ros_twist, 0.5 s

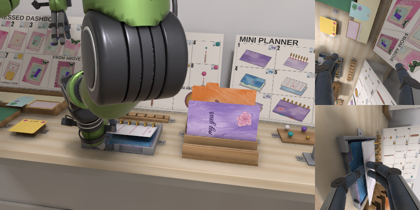R 389 -69 50, 86 12 -49, 48 8 87, 0, tips 0 -10 146, 12 6 145, -12 6 145. L 635 218 247, 0 -9 -100, 93 36 -3, 126, tips 0 75 145, 12 -74 147, -12 -74 147. Base. Camera -339 -434 434, 89 28 -35, 31 -95 3

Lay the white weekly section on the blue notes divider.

right_twist: {linear: {x: 0.005, y: 0.001, z: 0.003}, angular: {x: -0.12, y: 0.87, z: 0.00}}
right_gripper: {position: 0.000}
right_thumb: {thumb_x: 0.000, thumb_y: -0.016, thumb_z: 0.006}
right_index: {index_x: 0.000, index_y: 0.014, index_z: 0.005}
right_middle: {middle_x: 0.000, middle_y: 0.012, middle_z: 0.005}
left_twist: {linear: {x: 0.001, y: 0.000, z: -0.001}, angular: {x: 0.00, y: 0.00, z: 0.00}}
left_gripper: {position: 0.126}
left_thumb: {thumb_x: 0.000, thumb_y: 0.000, thumb_z: 0.000}
left_index: {index_x: 0.000, index_y: 0.000, index_z: 0.000}
left_middle: {middle_x: 0.000, middle_y: 0.000, middle_z: 0.000}
cmd_vel: {linear: {x: 0.000, y: 0.000}, angular: {z: 0.000}}
